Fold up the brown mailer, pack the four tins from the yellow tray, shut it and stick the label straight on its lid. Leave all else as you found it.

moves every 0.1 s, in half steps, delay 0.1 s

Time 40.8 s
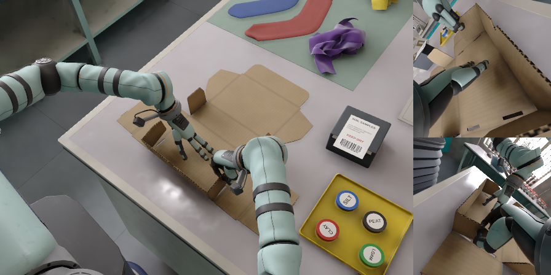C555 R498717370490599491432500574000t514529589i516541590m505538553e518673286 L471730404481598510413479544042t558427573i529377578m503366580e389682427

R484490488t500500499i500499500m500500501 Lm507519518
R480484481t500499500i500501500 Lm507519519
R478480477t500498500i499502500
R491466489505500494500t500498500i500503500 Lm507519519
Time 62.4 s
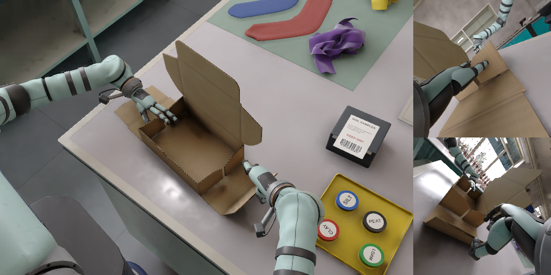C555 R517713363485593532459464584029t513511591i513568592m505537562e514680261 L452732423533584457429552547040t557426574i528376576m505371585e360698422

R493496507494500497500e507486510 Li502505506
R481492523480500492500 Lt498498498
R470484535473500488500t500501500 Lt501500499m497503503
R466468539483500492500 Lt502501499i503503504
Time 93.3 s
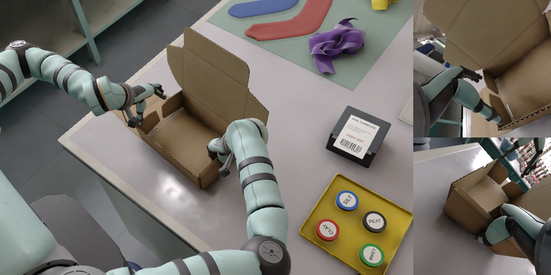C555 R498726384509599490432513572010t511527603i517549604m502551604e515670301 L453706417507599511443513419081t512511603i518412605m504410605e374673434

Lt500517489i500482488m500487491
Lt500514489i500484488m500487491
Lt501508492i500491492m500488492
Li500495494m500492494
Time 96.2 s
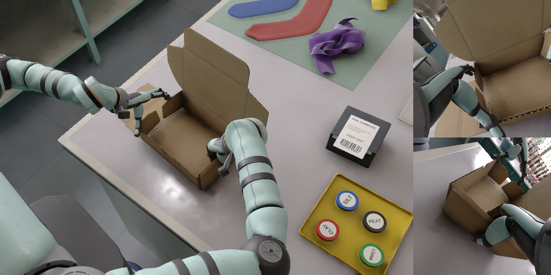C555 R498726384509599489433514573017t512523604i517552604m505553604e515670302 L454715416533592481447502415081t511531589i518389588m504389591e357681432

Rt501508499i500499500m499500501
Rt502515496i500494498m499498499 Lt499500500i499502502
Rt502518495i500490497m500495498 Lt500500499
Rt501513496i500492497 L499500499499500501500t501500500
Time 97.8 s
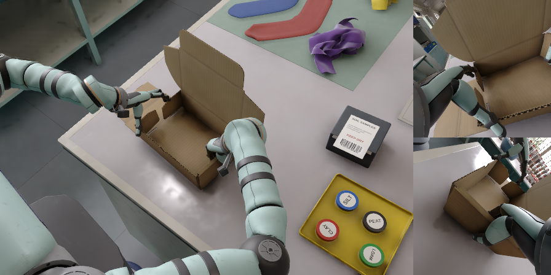C555 R498726385509599489433514572014t512526604i518552605m504553605e515670302 L454715416533592481447502415081t513527593i519392591m504394594e357681432

Rt500502500m500499500
Rt500501500i500499500
hold
Rt501500500i500499500m499500500
Ri500499500
hold
Ri500500499
hold
hold
hold
Ri500499501 L500502500
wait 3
Lt494498503i501503503m500503504
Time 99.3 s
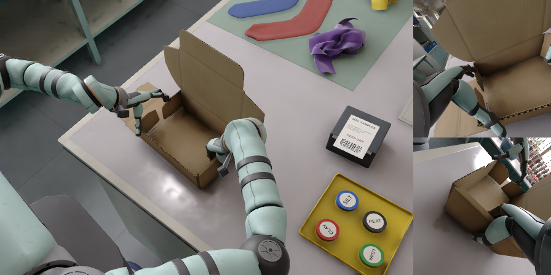C555 R498726385509599489433514572015t512526604i518553606m503554605e515670302 L454715416533592481447502415081t513527593i519392592m504394594e357681432

Lt494497503m500503503
Lt495497503m500503503
Lt497496503m500503503
Lt498496502i498503502m500503503
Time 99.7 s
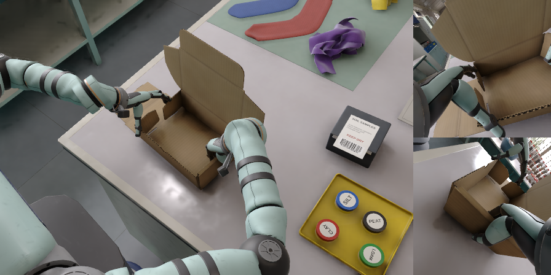C555 R498726385509599489433514572015t512526604i518553606m503554605e515670302 L454715416533592481447502415081t510527594i521392592m504397597e357681432

Lt499497502m500503503
hold
hold
hold
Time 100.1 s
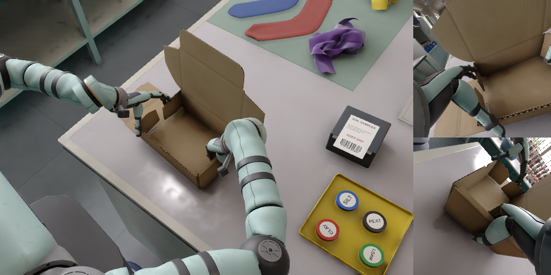C555 R498726385509599489433514572015t512526604i518553606m503554605e515670302 L454715416533592481447502415081t511525596i520392592m504400601e357681432

hold
Lt502500499i498509506m500505501
Li498512508m500504501
Lt501494502i497506503m500505501
Lt500493503i498505502m500504501
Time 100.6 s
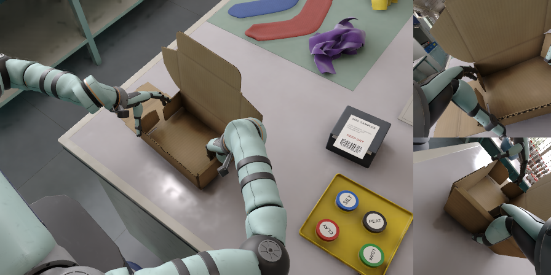C555 R498726385509599489433514572015t512526604i518553606m503554605e515670302 L454715416534592482447503415081t513525595i520396596m504404602e357681432

Lt500493503i498504501m500504501
Lt500495503
hold
Lt500496502
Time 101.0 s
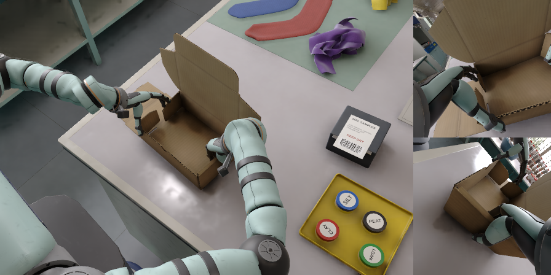C555 R498726385509599489433514572015t512526604i518553606m503554605e515670302 L454715416534592482447503415081t513520597i520397595m504408603e357681432

hold
L500502500t500495502i498505503m500501501
Lt500494502i498506503m500502501
Lt500493503i498507504m500503501
Lt500493503i498508504m500503501
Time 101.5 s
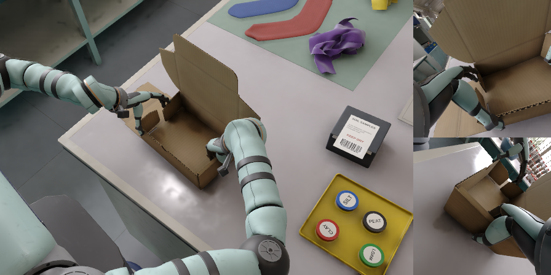C555 R498726385509599489433514572015t512526604i518553606m503554605e515670302 L454715416534592482447503415081t513517599i519398596m504409604e357681432

Lt500492503i498509504m500503501
Lt500491503i498509504m500503501
Lt500489503i498511505m500504501
Lt500489504i498512506m500504502
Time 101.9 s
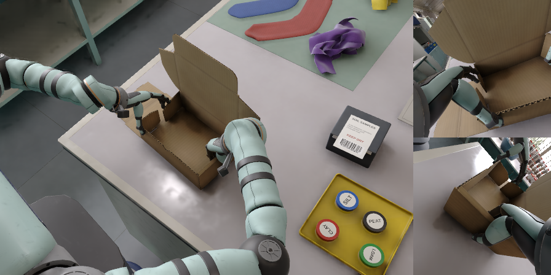C555 R498726385509599489433514572015t512526604i518553606m503554605e515670302 L454715417534592482447503415081t513514600i520399597m504413605e357681432

Lt500487504i498513506m500504501
Lt500486504i498514506m500504501
Lt500488503m500503500
Ri500500499 Lt500490502i497511504m500501499
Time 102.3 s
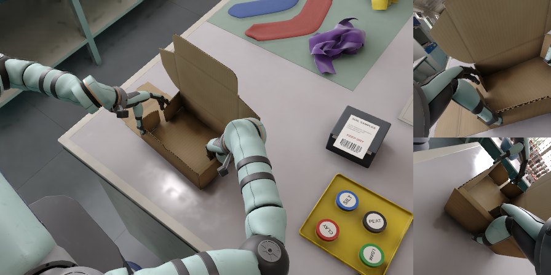C555 R498726384509599489433514572015t512526604i518553606m503554605e515670302 L453715416534592482447503415081t512511602i521402599m504418606e357681432

Lt500494501i497507503m500498499
Lt500503499m500489497
Ri500499500 Lt500513497i500494499m500487497
hold
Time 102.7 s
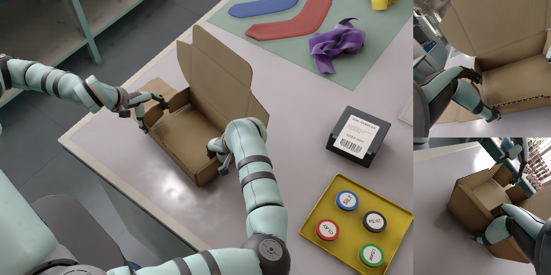C555 R498726385509599489433514572016t513525604i518554605m503553605e515670302 L454716417533592481447501415081t512506603i518410603m504412604e357681432

Li500497499
L499496499t500503498i500499499m500498499
L497486500t500506496i500494495m500493495
L497476500t500511492i500488491m500488491
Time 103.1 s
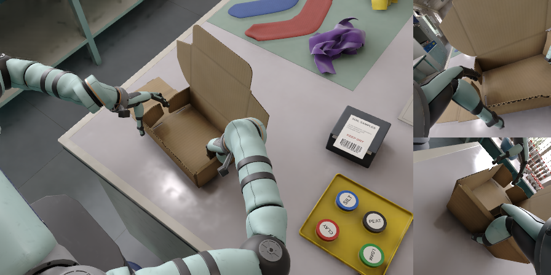C555 R498726385509599489433514572016t513525604i518554605m503553605e515670302 L454715417533593481447501415081t513516600i518405601m504405602e357681432

L496472502t500514489i500486489m500487490
L497472503m500490493
R503496500500502500500 L503482506500504500500t500504496i500495496m500495496
R504496501500506500500 L509494511500508500500t500501498
